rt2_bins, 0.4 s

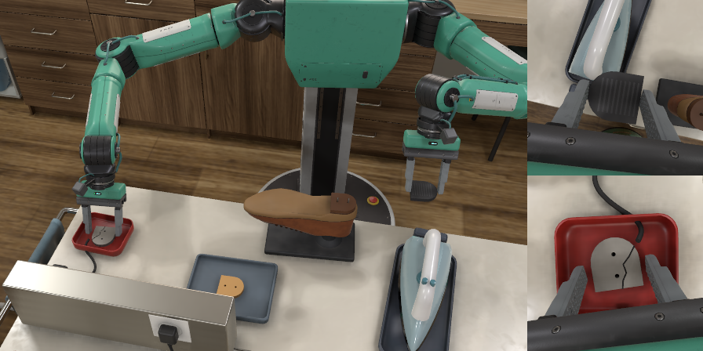R 625 -605 26, 42 -3 -91, -7 -100 0, 67. L 654 152 236, 42 -3 -91, -8 -100 0, 58. Camera 1578 -158 1180, -71 -3 -71, -4 100 -1

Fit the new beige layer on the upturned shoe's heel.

0 148 172 161 128 128 181 59 128 128 128 128 128 128 146
